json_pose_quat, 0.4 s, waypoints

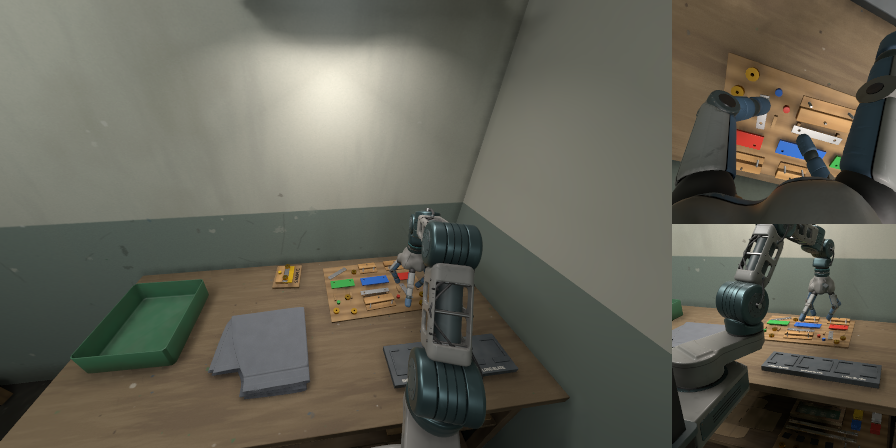R 621 -204 122, -1 0 -100, 40 91 0, 55, tips 0 -36 158, 124 0 138, 0 38 158, -124 0 138. Base. Camera 29 152 772, 85 -10 -52, -12 -99 0
{"arm": {"position": [0.621, -0.204, 0.122], "rotation": [0.006, -0.206, -0.978, 0.000], "gripper": 0.055, "thumb": [0.000, -0.036, 0.158], "index": [0.124, 0.000, 0.138], "middle": [0.000, 0.038, 0.158], "ring": [-0.124, 0.000, 0.138]}, "base": [0.000, 0.000, 0.000]}

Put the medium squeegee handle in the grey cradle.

{"arm": {"position": [0.684, -0.218, 0.073], "rotation": [0.000, -0.242, -0.970, -0.002], "gripper": 0.050, "thumb": [0.000, -0.034, 0.157], "index": [0.123, 0.000, 0.138], "middle": [0.000, 0.034, 0.157], "ring": [-0.123, 0.000, 0.138]}}
